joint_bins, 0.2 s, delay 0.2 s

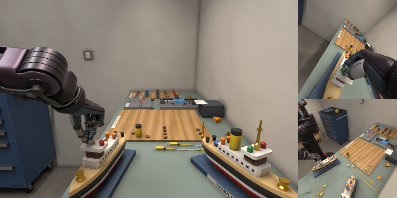R joints 77 127 -85 84 136 -69 -71, 181 -574 158, 4 4 -100, 94 34 5, 4, tips 13 31 105, 21 50 106, 6 45 105, -8 35 50, -18 34 45. Torso joints 652. Base. Camera -40 -937 357, 77 58 -26, 60 -80 -1

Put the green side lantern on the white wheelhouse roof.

128 128 128 128 128 128 128 0 128 128 128 128 128 128 128 128 128 128 128 128 128 128 128 128 128 128 128
